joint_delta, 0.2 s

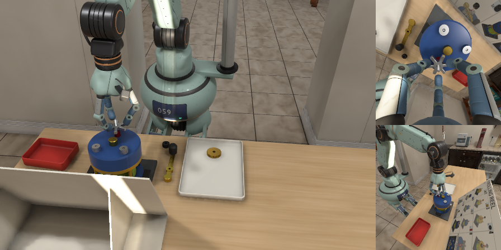R joints -1 20 77 -1 71 78, 531 3 177, 0 -1 -100, 22 -98 1, 36, tips 0 -26 147, 23 13 147, -22 13 146. Torso joints 158. Base. Camera 1197 334 661, -80 -18 -57, -22 98 0

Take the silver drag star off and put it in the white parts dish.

R500499502499498785501t500500500i500500500m500500500
